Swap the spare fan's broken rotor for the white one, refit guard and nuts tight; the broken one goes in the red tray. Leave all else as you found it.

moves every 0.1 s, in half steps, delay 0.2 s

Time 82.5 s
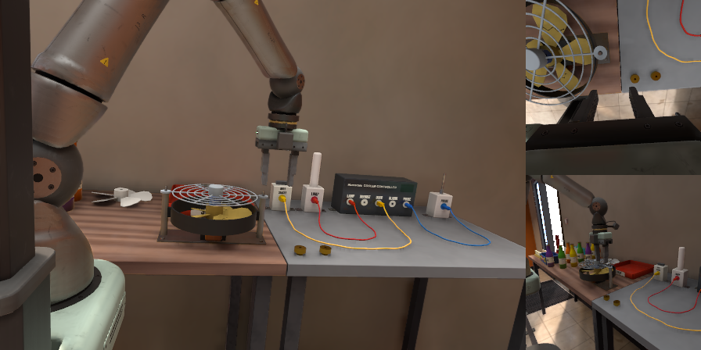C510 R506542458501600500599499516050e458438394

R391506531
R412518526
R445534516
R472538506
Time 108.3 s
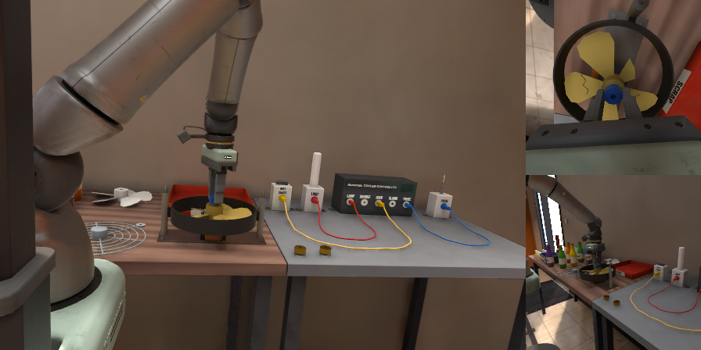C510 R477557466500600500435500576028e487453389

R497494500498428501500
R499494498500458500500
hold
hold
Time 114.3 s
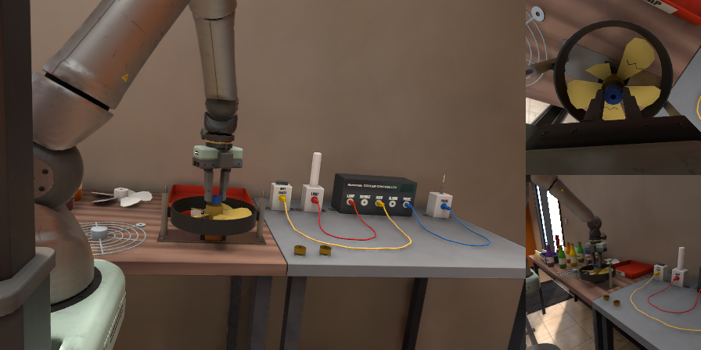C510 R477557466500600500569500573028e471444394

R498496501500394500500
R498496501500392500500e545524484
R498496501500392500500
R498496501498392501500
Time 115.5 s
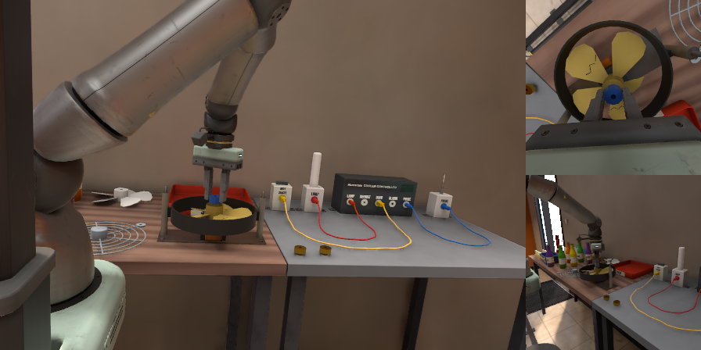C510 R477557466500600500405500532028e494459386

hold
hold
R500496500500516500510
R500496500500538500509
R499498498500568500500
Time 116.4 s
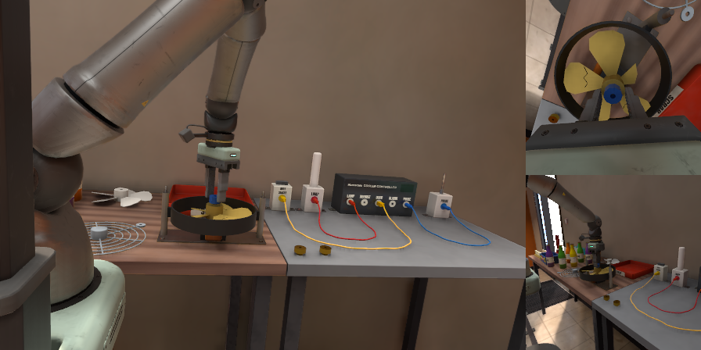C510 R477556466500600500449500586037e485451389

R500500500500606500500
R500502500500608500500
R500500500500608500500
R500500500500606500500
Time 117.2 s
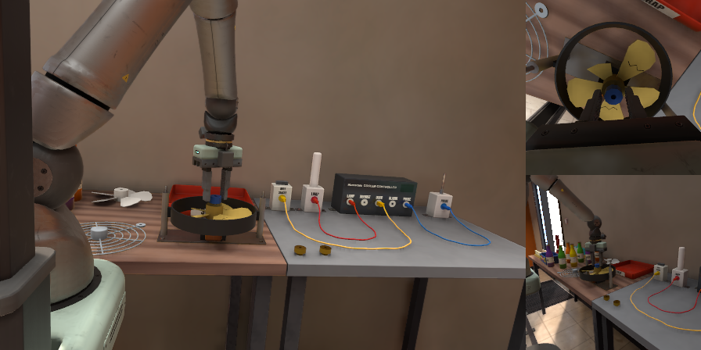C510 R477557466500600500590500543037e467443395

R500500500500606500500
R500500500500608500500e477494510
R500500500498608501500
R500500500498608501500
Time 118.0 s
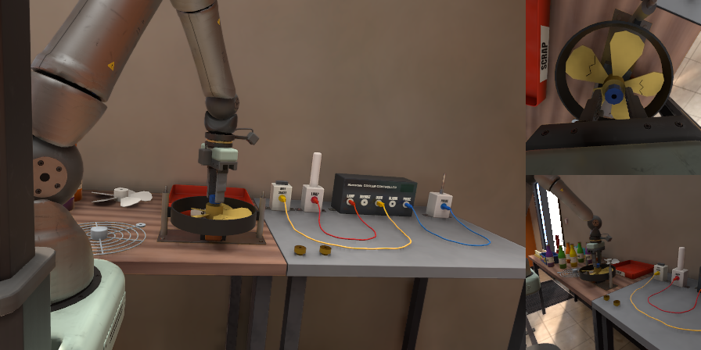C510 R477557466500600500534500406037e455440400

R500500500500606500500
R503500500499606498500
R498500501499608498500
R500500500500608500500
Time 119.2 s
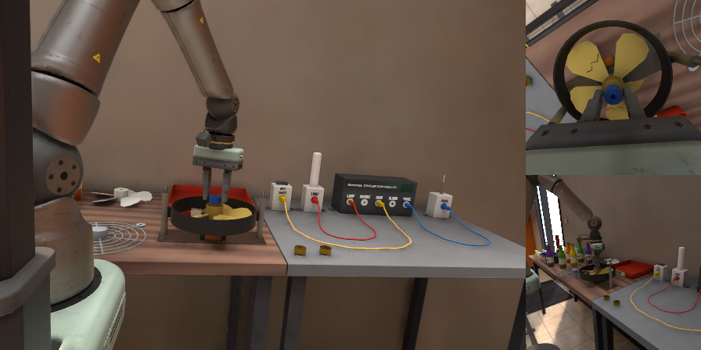C510 R477557466500600500403500524028e444439406

R500498500500404500500
R500498500500394500500e523498488
R500498500500392500500
R500498500501392502500
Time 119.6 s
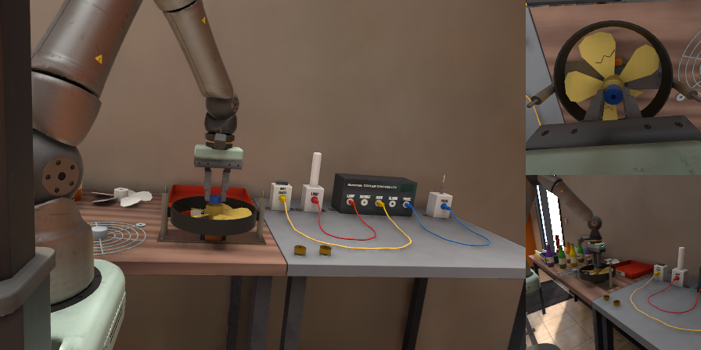C510 R477557466500600500408500460027e448439404

R498500501501394502500
R500500500500394500500
R500500500500392500500e523502488
R500500500500392500500
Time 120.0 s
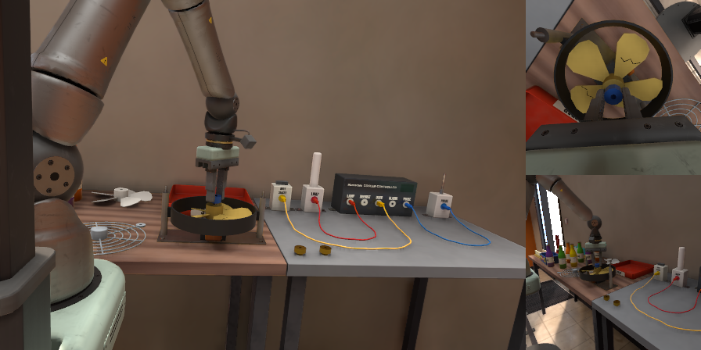C510 R477557466500600500468500405027e451439402

R500498500500394500500
R500498500500392500500
R500500500500392500500
R500500500500392500500e529506488
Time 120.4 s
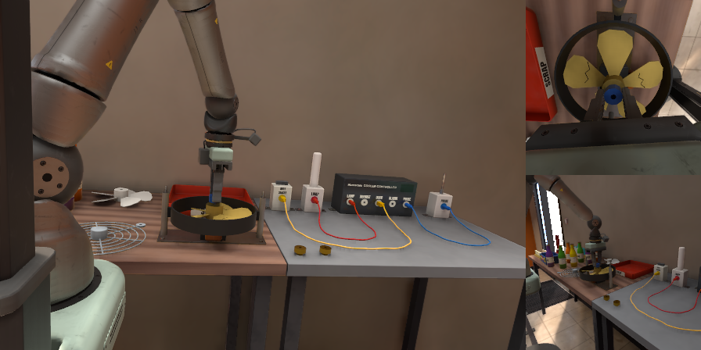C510 R477556466500600500549500413027e456440400

R500500500500392500500
R500500500500394500500
R498500501500394500500
R500500500498392501500e533510488
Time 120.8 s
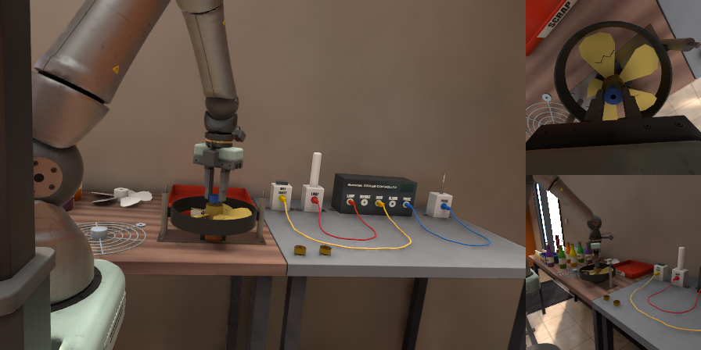C510 R477557466500600500597500477027e462441397

R500498500500392500500
R500498500501394502500
R500500500500394500500
R500500500500392500500e538516487
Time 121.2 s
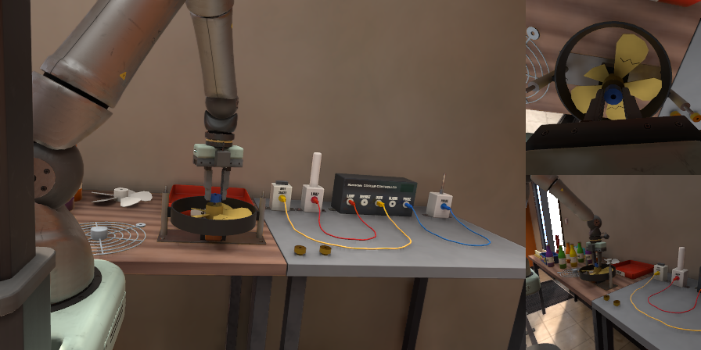C510 R476556466500600500582500557027e468443394

R499500498500392500500
R500500500500392500500
R498500501500394500500
R500500500500394500500e548526484
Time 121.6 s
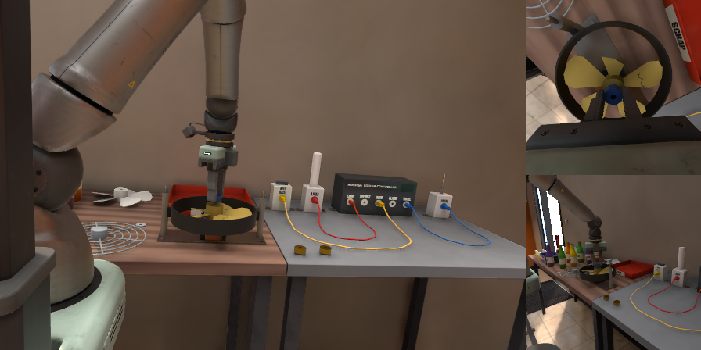C510 R476556466500600500513500599027e477447391

R500500500500392500500
R500500500501392502500
R500500500500396500500
R500500500500410500500
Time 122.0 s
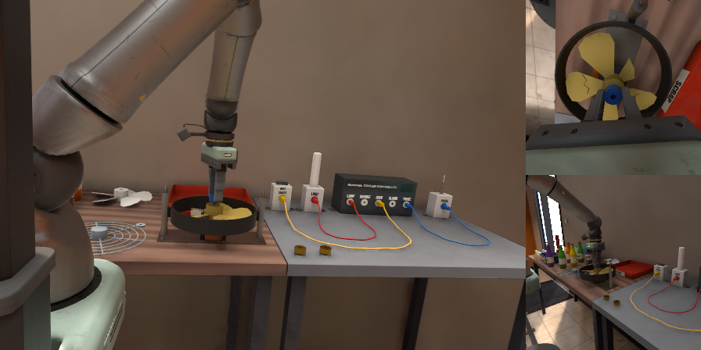C510 R476556466500600500435500576027e487453388

R500500500498428501500
R500500500500458500500
hold
hold
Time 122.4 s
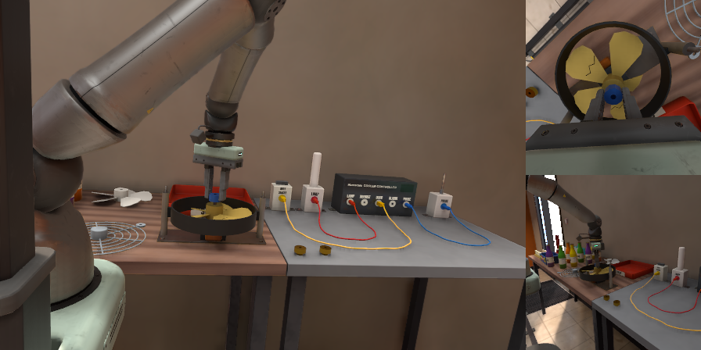C510 R477556466500600500405500532027e493458387

hold
R500486500e502502493
R502472499500506500500e496494488
R512460493500528500500
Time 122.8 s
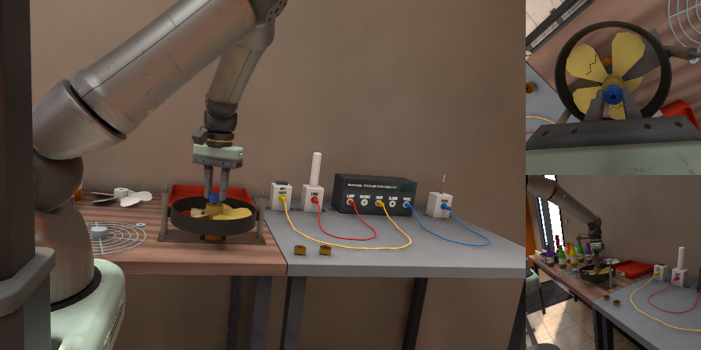C510 R476555466500600500405500532027e493458386

R526452488500552500500
R556460471498574501500
R582472456498588501500
R595486449500588500500
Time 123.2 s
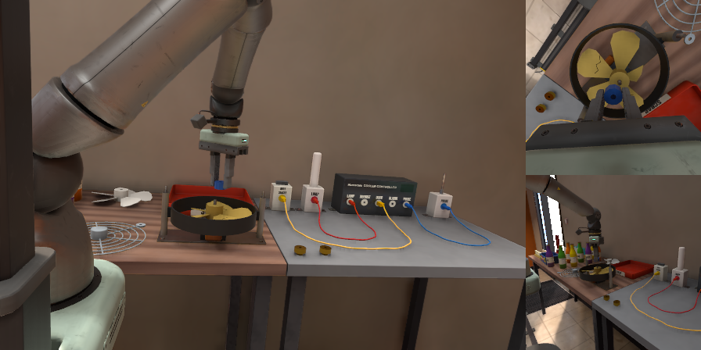C510 R483546463500600500424500565027e487451380

R596500448500586500500
R593520451500590500500e497496482
R583540458499594498500e505504496
R562566469499598498500e512510516
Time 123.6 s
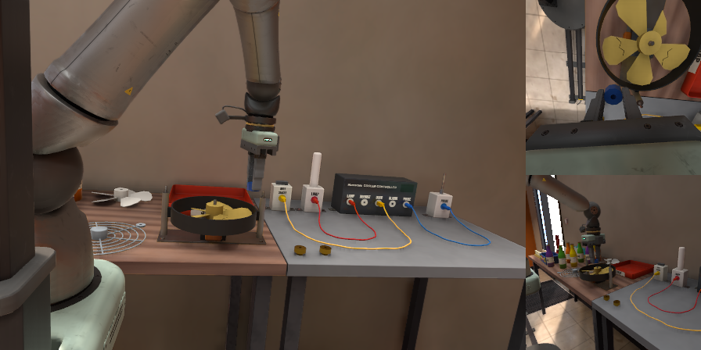C510 R504546452499600500483500599027e484448373

R539588478499594498500e520518530
R520600487499572498500
R508600497502546499500
R500580500502524499500
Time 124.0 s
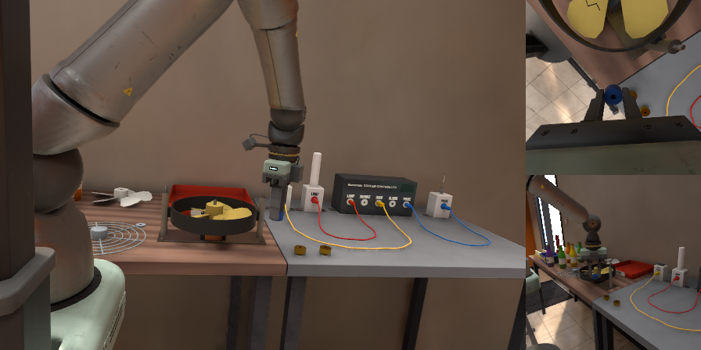C510 R514561446500600500544501590027e487450376

R499556498
R500536500
R500522500
R500514500
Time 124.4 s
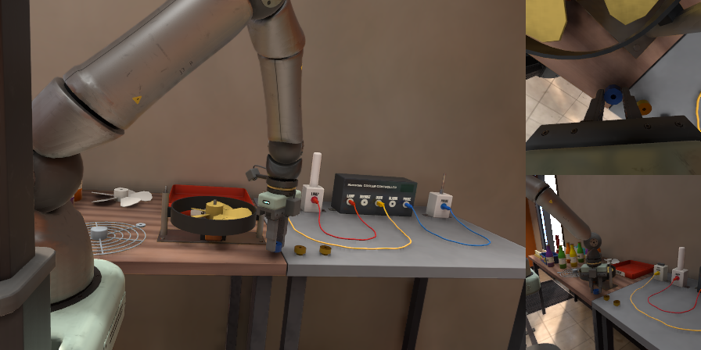C510 R515578446500600500557500582027e493457384

R500508500
hold
hold
R500502500500500500516
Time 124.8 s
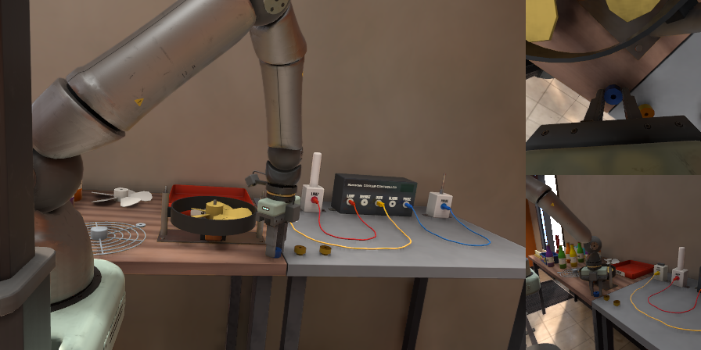C510 R515580446500600500557500582027e494458385

hold
hold
hold
R500490500
R500470500
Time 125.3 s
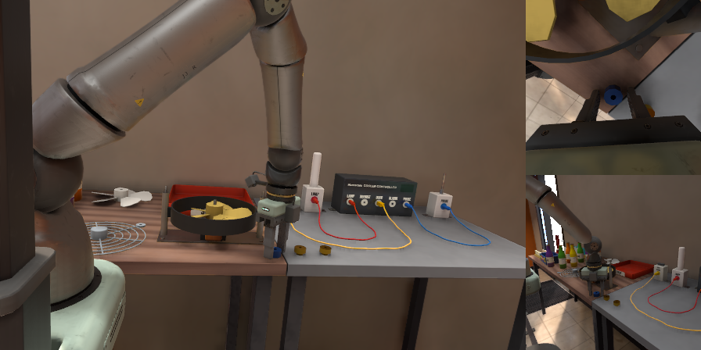C510 R515580446500600500557500582043e494458385

R500442500500502500500
R500416500500504500500
R495398504500518500500e454456472
R486392508498542501500
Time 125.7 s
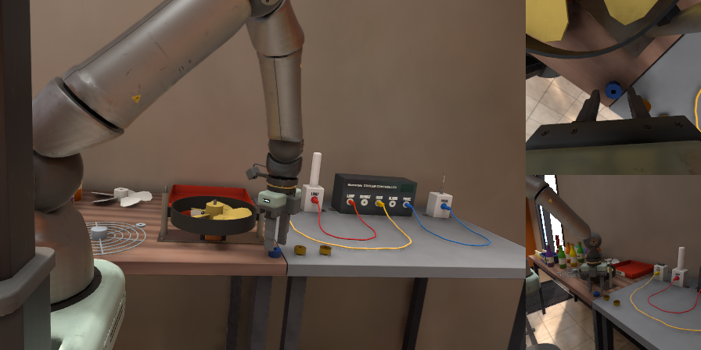C510 R515571446500600500558500581043e488452381

R468402517498556501512
R441418531500564500500
R421446541500562500500
R409474548500556500500
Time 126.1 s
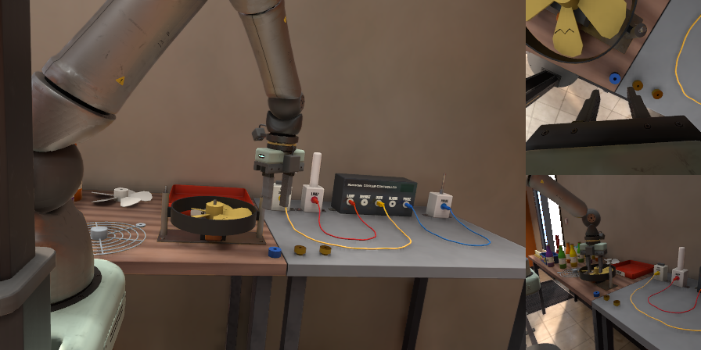C510 R511550448500600500578500563052e478444379

R404496552500552500500
R401504551501552502500e474496535
R415526546501554502500e489504538
R440560533500558500500e503516548
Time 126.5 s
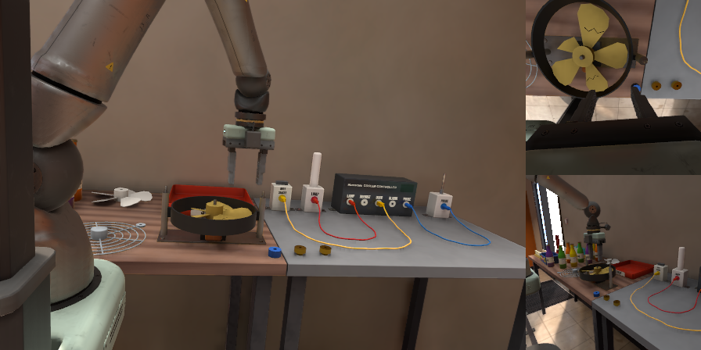C510 R488543460501600500598499517055e463438387

R464576519498546501500
R485566506501526502500
R498546501
R500530500500502500500
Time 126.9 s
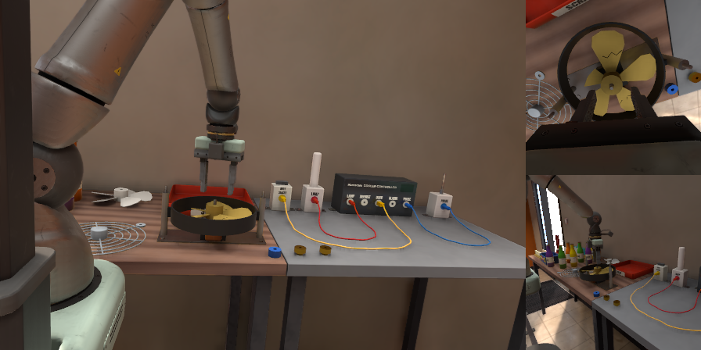C510 R477556466500600499598500481055e465442396

R500518500
R500510500
R500506500500500500460
R500502500500500500460
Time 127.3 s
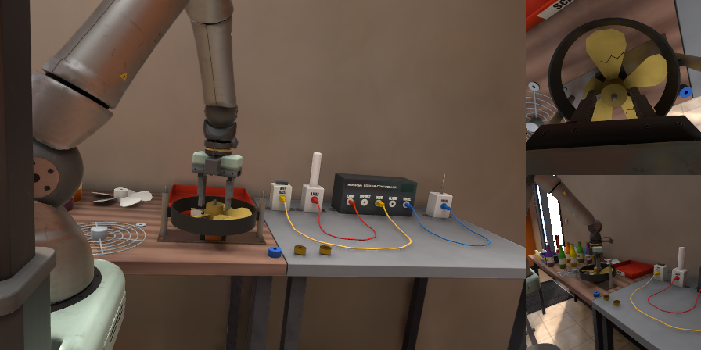C510 R476562466500600500598500478055e467444399

R500500500500500500460
R500500500500500500490
R500500500500500500490
R500500500500500500490
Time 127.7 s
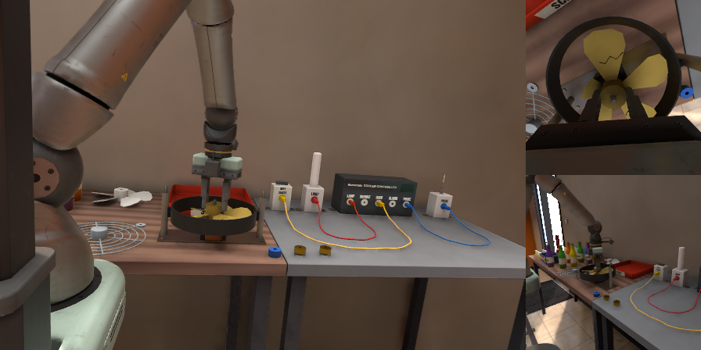C510 R476563466500600500598500478038e467444399

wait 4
R500486500
R500474500
R500470500
R500468500
R500458500
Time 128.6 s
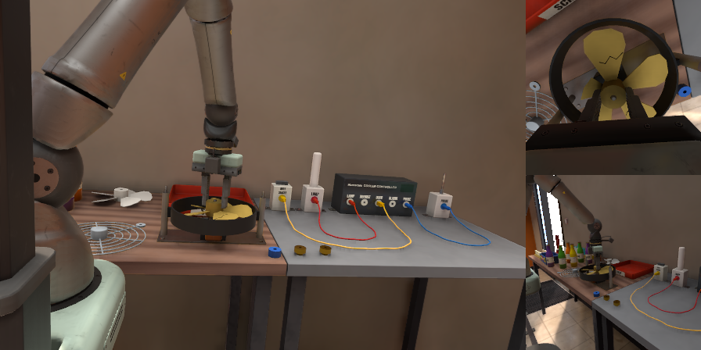C510 R476560466500600500598500478038e466443398

R500446503
R497432520
R494424542
R488450574e513516530
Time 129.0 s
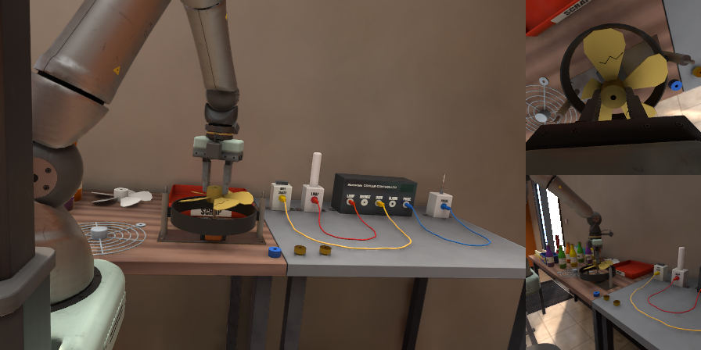C510 R476548467500600500598500478038e461439393

R484482599e532536563
R484500612e531548582
R481504612e522554586
R481512612
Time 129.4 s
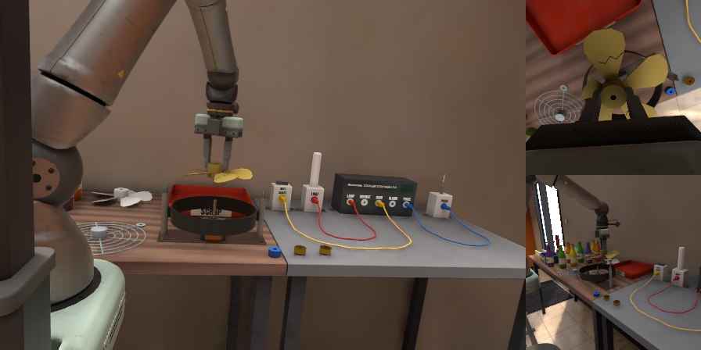C510 R474539482500600499598500478038e463443401

R483522608
R483536605
R484548602
R485558596
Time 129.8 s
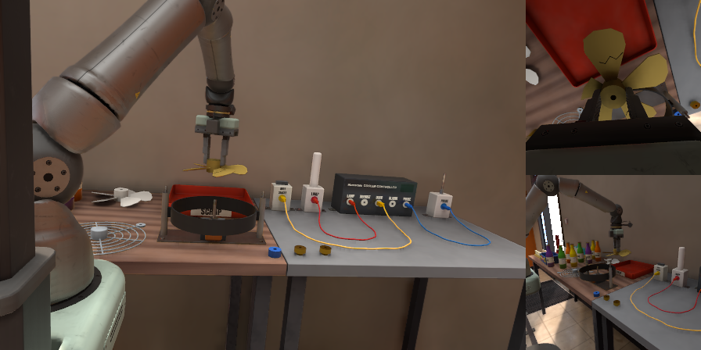C510 R469543509500600499598500478038e466461426

R487566587
R489580566
R494590542e498570541
R498576521
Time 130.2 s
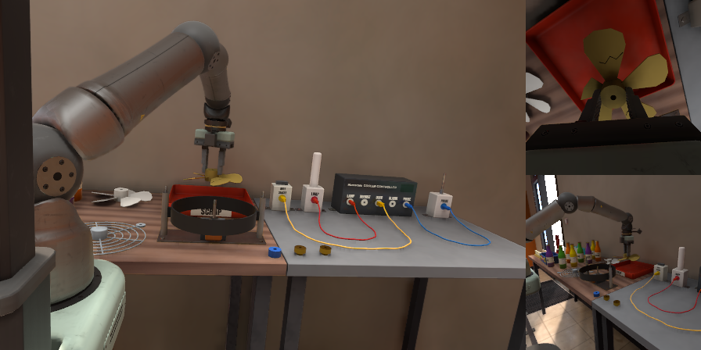C510 R466554528500600499598500478038e463476440

R499556506
R500536500
R502524499
R500514500
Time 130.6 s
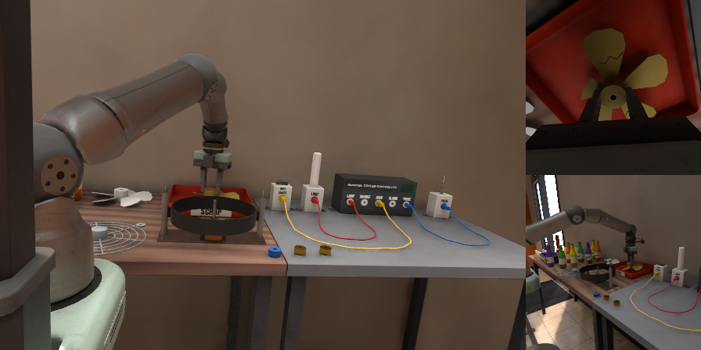C510 R465571534500600500598500478038e463487447

R499508498
R500504500
hold
hold
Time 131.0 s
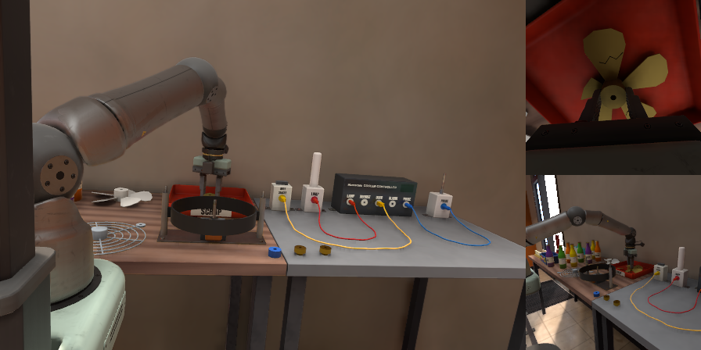C510 R465575534500600500598500478038e463489447

hold
R500502500500500500518
hold
hold
hold
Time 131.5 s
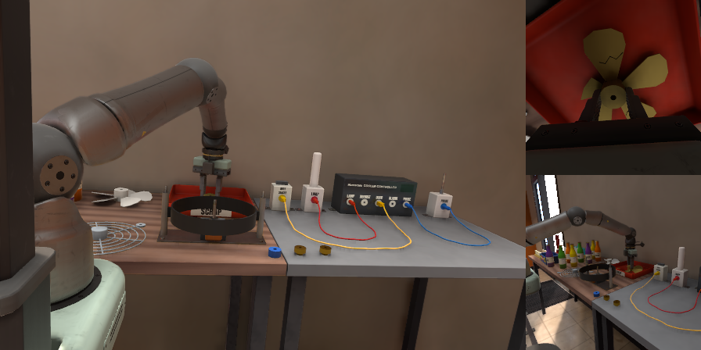C510 R465575534500600500598500478056e463489447

R500490500
R500472500
R486454498500498500500
R460442497500494500500
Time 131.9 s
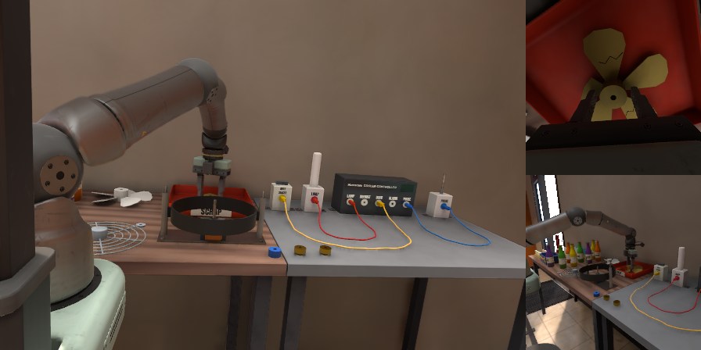C510 R465573534500600500598500478056e463488447

R430450497500488500500
R408472497500484500500
R395492496500482500500e465484504
R392498496500482500500
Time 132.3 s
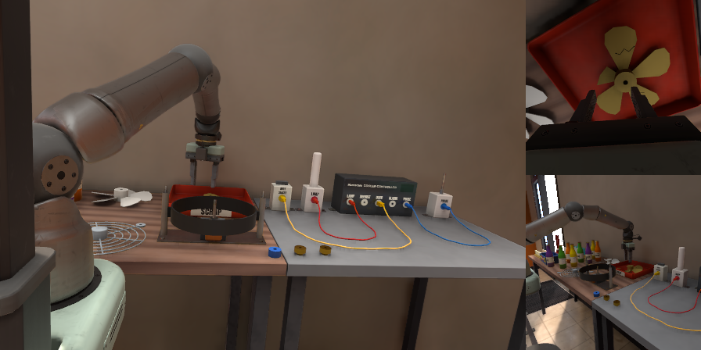C510 R454562533500600500599500485056e457480446

R392500496500482500500
R390500497500480500500
R392500496500480500500
R394500495500482500500
